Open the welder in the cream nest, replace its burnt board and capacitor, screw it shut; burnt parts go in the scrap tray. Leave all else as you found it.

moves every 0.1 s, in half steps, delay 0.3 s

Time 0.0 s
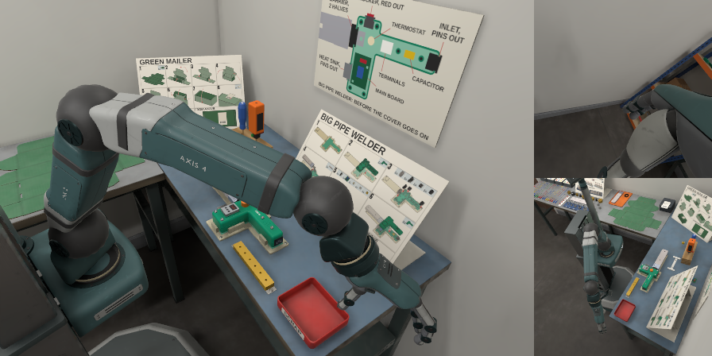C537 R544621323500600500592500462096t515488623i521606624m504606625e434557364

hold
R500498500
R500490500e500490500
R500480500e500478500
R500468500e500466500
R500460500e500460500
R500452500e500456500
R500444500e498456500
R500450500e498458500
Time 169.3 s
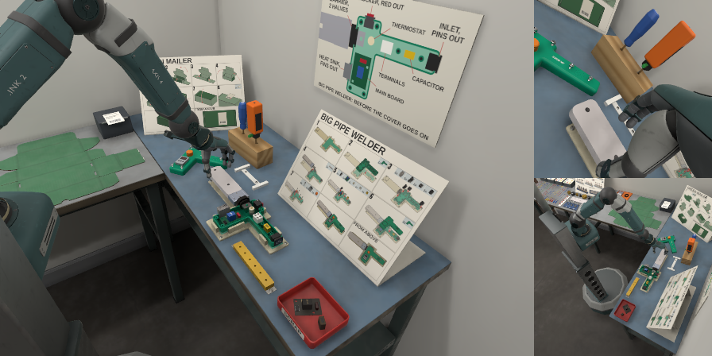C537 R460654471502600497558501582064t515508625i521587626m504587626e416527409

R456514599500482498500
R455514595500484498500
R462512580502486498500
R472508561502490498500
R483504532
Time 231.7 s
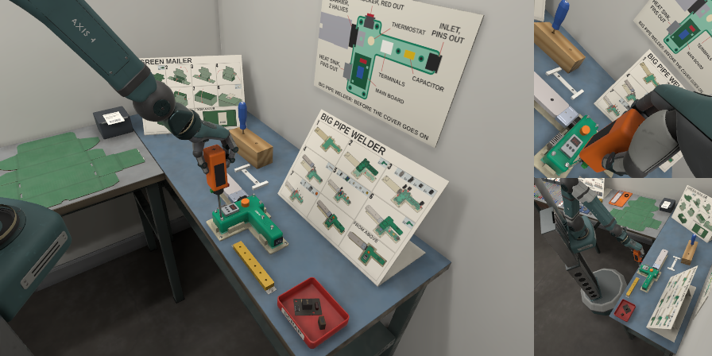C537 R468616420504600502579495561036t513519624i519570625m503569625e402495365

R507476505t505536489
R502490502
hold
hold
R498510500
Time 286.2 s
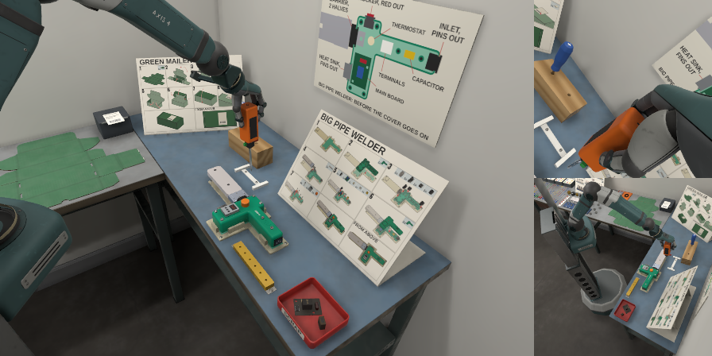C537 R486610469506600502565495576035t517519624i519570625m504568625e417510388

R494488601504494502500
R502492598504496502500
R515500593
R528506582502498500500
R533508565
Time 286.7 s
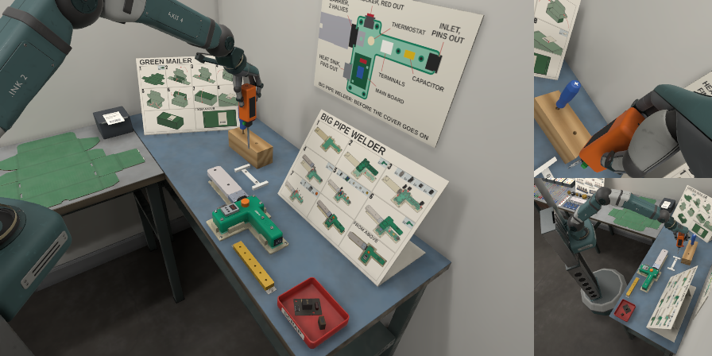C537 R485607496503600504560495580035t515519624i519570625m504569625e419522401

R529508547
R517504526
hold
hold
Rt500535488
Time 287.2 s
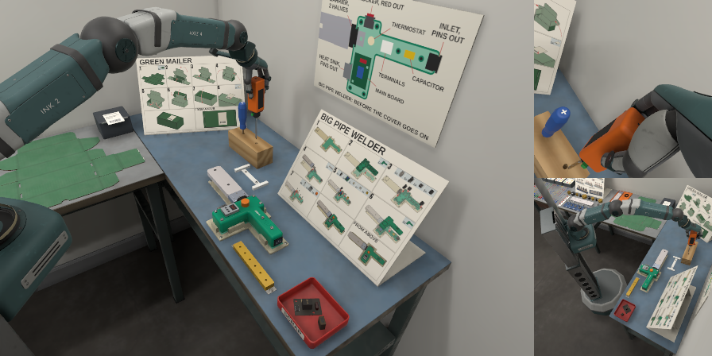C537 R491609514502600505559495581035t515519624i519570625m504569625e425545413

hold
hold
R498508498
R496518498
R496522498
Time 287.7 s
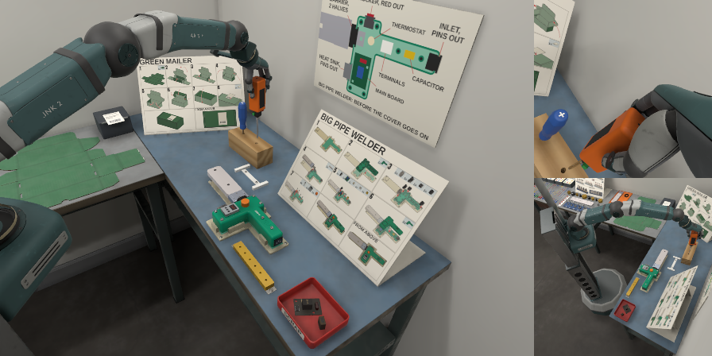C537 R491609514502600505559494581035t514519624i520570625m504569625e426547414

R498518500
R498516498
R500516498
R500510500
R500502500
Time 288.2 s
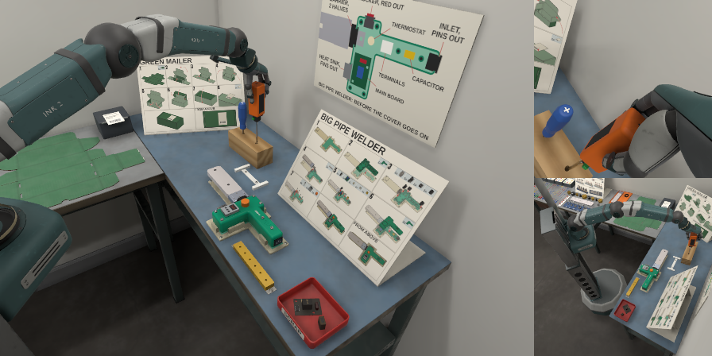C537 R491615514502600505559494581035t513519624i520570625m504570626e426548414

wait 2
Rt503535488m501483493
R500500500
R500516500
R500532498
R500546498
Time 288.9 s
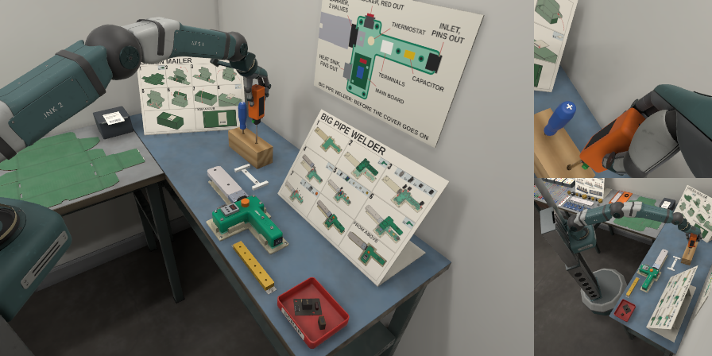C537 R491616514502600505559494581035t513519624i520570625m504570626e426549415

R500566498498500502500
R502564504t506535489i501481494m500485495
R500534500
R498512496
R498506498
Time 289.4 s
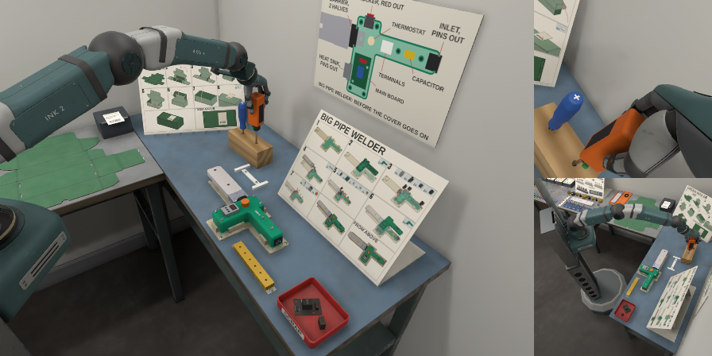C537 R491625514502600505559495581035t512519624i520569625m504569625e427553415

hold
hold
hold
hold
R500496500
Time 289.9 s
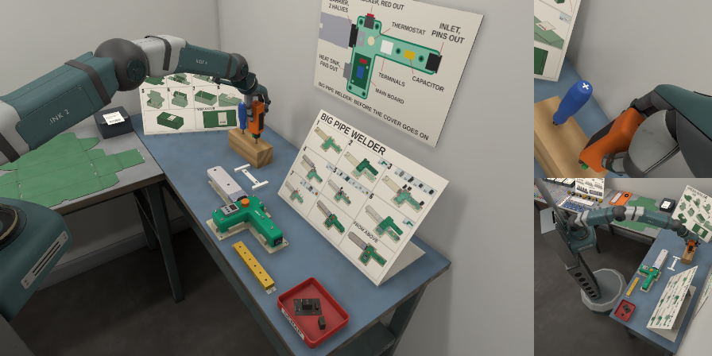C537 R491630514502600505559495581036t514519624i522569625m504569625e427555416

Rt503536489
hold
hold
Rt501519496i499490497m500492498
R500498498t501500500i500500501m500499500
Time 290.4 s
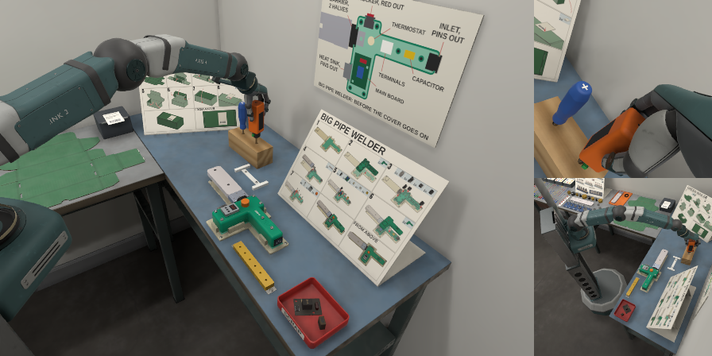C537 R491630514502600505559495581036t514519624i522569625m504569625e427555416

Rt501498500i500502500m500502500
R500498500t501496500i501504500m500504500
Rt500492499i500510499m500512499
Rt501487500i500517500m500517500
Rt501491500i500513500m500513500
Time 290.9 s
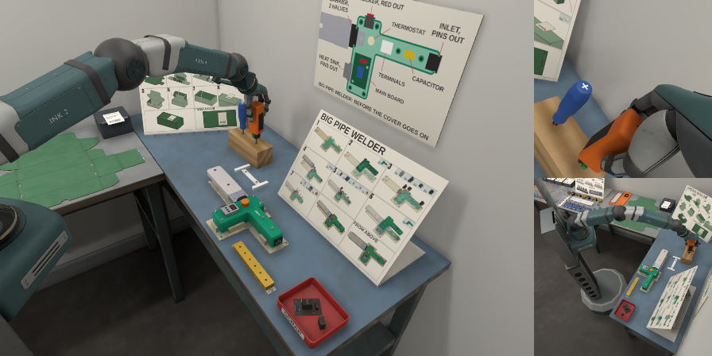C537 R491630514502600505559494581040t514516624i521571625m504571626e427555416

Rt501496500i500507500
Rt500501500
Rt500501500
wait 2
R500474500t500489500i500511500m500511499
R500444498t501483499i499516500m500519500
R495420492t500484499
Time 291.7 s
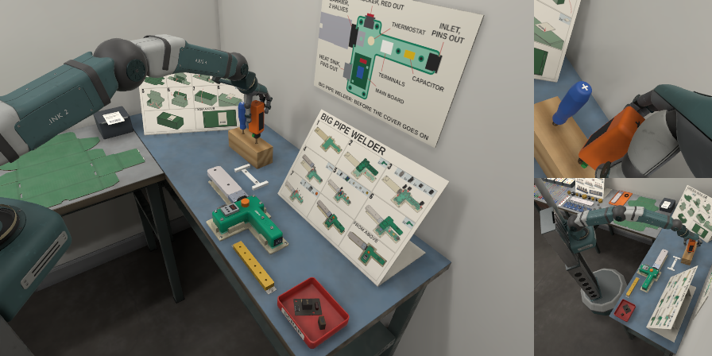C537 R491630514502600505559495581066t515506624i522587625m504588626e427555416

R488414485i500508499
R472434461498500500500
R457460436496498502500
R448476421494498503500
R446484419
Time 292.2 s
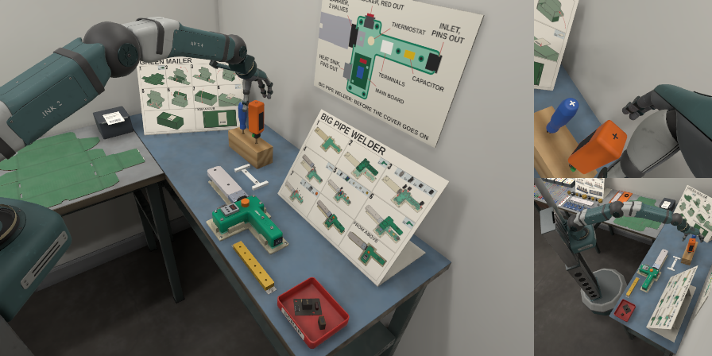C537 R490616513502600506559494581096t515488623i521604625m504606626e425546414

R446488419494498503500
R448488423494498503500
R455490436
R467494453496500502500
R481498474
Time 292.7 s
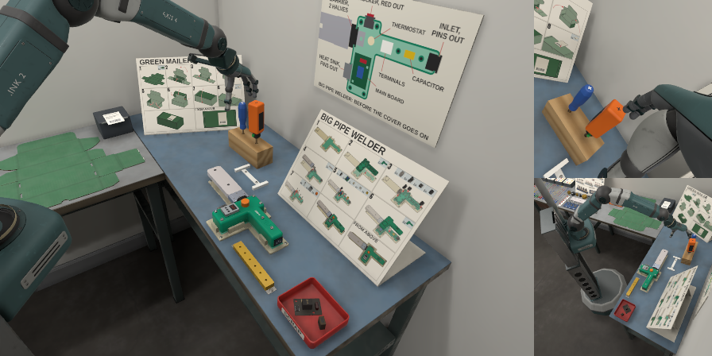C537 R477609493501600503558497581096t515488623i521606624m504606626e416520401

hold
hold
hold
hold
hold
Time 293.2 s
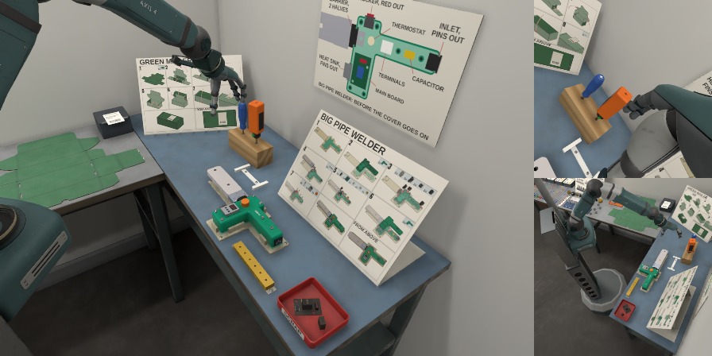C537 R470607483500600501558499582096t515488623i521606624m504606626e412511394

hold
hold
hold
hold
hold
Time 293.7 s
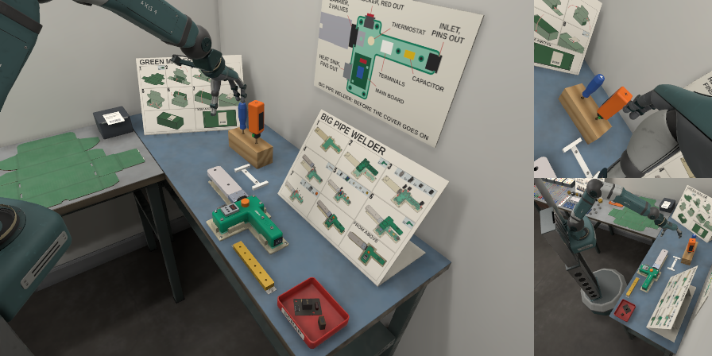C537 R470607483500600500558500582096t515488623i521606624m504606626e412511394

hold
hold
hold
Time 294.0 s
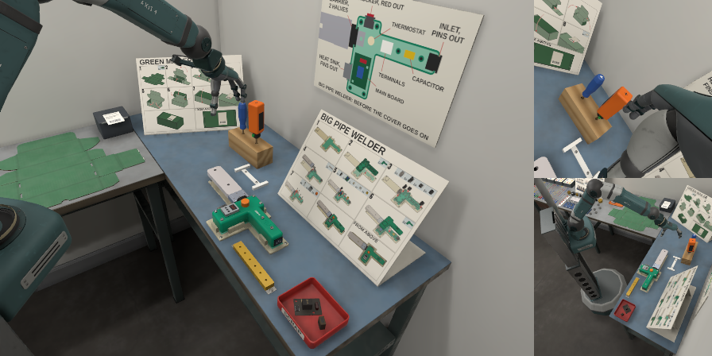C537 R470607483500600500558500582096t515488623i521606624m504606626e412511394

hold
hold
hold
hold
hold
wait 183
done
